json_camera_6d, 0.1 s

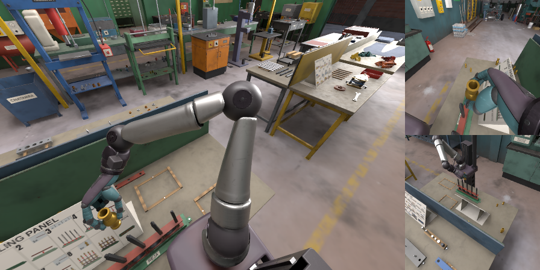R -266 243 424, 29 93 24, -84 37 -40, 28, tips 16 25 124, 24 66 125, 6 68 125, -10 43 56, -22 42 51. Base. Head -31 45. Camera 856, 0 -71 -71
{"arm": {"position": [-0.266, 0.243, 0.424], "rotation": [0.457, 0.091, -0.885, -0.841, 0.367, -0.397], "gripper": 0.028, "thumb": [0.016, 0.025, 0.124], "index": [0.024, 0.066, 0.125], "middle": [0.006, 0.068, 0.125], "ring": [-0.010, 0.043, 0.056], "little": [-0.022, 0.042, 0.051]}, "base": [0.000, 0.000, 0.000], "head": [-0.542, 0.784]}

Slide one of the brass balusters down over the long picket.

{"arm": {"position": [-0.240, 0.265, 0.418], "rotation": [0.487, 0.061, -0.871, -0.805, 0.417, -0.421], "gripper": 0.013, "thumb": [0.017, 0.045, 0.119], "index": [0.023, 0.058, 0.123], "middle": [0.006, 0.058, 0.122], "ring": [-0.010, 0.043, 0.056], "little": [-0.021, 0.041, 0.051]}, "base": [0.000, 0.000, 0.000], "head": [-0.541, 0.785]}
